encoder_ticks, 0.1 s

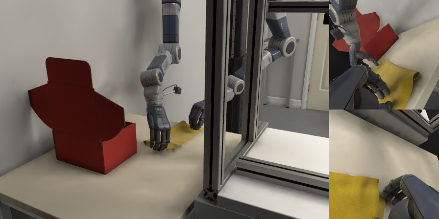R joints -20 25 4 54 11 -56 -46, 518 -33 21, -2 -23 -97, 56 80 -20, 40, tips 16 20 124, 21 74 125, 4 77 125, -12 74 122, -28 76 109. L joints -14 -28 -14 86 3 0 -10, 315 19 21, 33 -18 -93, -81 46 -38, 10, tips 15 -34 124, 21 -59 125, 4 -59 125, -13 -60 122, -28 -62 109. Torso joints 742. Base. Camera 1452 559 549, -81 -49 -34, -51 86 -3
1818,2337,2093,2662,2177,1409,1523,40,16,20,124,21,74,125,4,77,125,-12,74,122,-28,76,109,1893,1731,1892,3029,2078,2046,1932,10,15,-34,124,21,-59,125,4,-59,125,-13,-60,122,-28,-62,109,742,0,0,2048

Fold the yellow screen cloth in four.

1813,2310,2101,2683,2189,1448,1539,40,15,22,124,21,74,125,4,75,125,-12,71,122,-28,73,109,1894,1731,1892,3022,2078,2048,1932,19,16,-26,126,21,-59,125,4,-59,125,-13,-60,122,-28,-62,109,742,0,0,2048
